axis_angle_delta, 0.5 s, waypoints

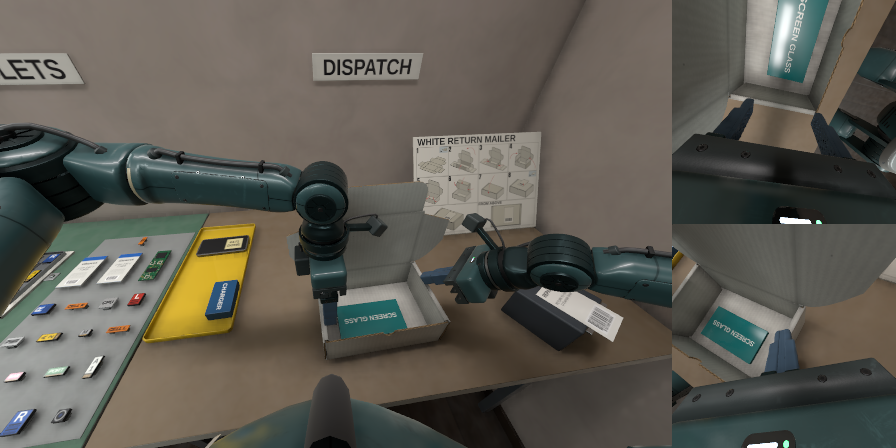R 413 -200 909, 47 49 -73, 72 -69 1, 0. L 353 11 942, 1 0 -100, -99 -13 -1, 81. Base. Head -1 38. Camera 114 -1 1287, 79 -1 -61, -2 -100 0

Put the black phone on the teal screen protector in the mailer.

right position: 0.1 -0.2 -0.9; rotation: -0.60 0.76 -0.25 1.1
left position: 4.1 13.3 -0.2; rotation: 0.18 0.67 0.72 0.4; gripper: 7.9
base: 0.0 0.0 0.0
